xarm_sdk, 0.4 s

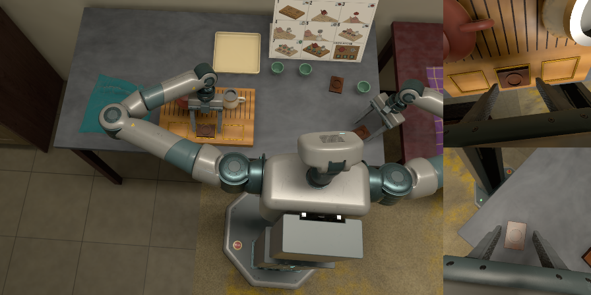R 360 -258 849, -22 34 -91, 85 53 0, 75. L 314 363 870, -41 0 -91, 2 -100 -1, 88. Base. Camera -226 232 2264, 32 4 -95, 8 -100 -2
right.set_servo_cartesian([360.2, -258.4, 849.4, -179.9, -23.8, 121.9])
right.set_gripper_position(498)
left.set_servo_cartesian([313.6, 362.9, 870.2, -179.6, 24.1, 1.5])
left.set_gripper_position(585)
base.move(0.0, 0.0, 0.0)

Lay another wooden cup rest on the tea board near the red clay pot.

right.set_servo_cartesian([360.3, -258.5, 849.3, -179.9, -23.9, 122.0])
left.set_servo_cartesian([336.3, 271.0, 885.2, -179.6, 20.4, -0.2])
base.move(0.1, -0.1, 0.0)
